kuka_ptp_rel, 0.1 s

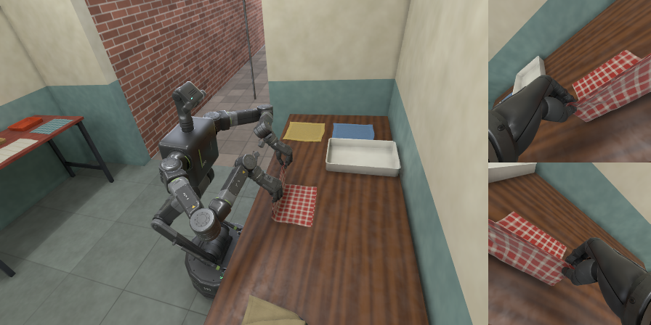R joints 80 42 -71 125 50 -93 76, 457 -114 151, 1 5 -100, 100 1 1, 0, tips 19 40 124, 22 55 126, 3 53 126, -13 48 122, -28 49 109. L joints 84 43 -75 125 51 -90 78, 456 118 151, 1 -5 -100, -100 0 -1, 0, tips 16 -41 124, 22 -53 127, 4 -49 125, -13 -47 122, -28 -49 109. Torso joints 254. Base. Camera 709 -959 986, -33 74 -58, 94 31 -13

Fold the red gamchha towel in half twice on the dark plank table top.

R: PTP_REL {A1 -0.04, A2 -0.46, A3 0.12, A4 -2.11, A5 0.80, A6 0.76, A7 -1.54}
L: PTP_REL {A1 0.01, A2 -0.55, A3 0.12, A4 -2.17, A5 1.05, A6 0.60, A7 -1.62}
